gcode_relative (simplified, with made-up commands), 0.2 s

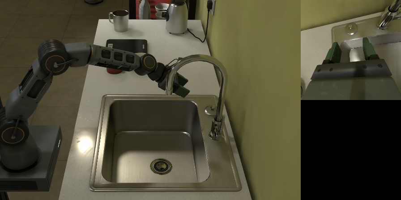R 698 168 1040, 82 2 -57, 0 -100 -4, 60. Camera 536 -1035 1884, 2 80 -60, 100 -1 1

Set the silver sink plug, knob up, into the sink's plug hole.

G91 G1 X40.0 Y4.6 Z-17.0 A-0.9 B2.5 C-2.7 S60.0
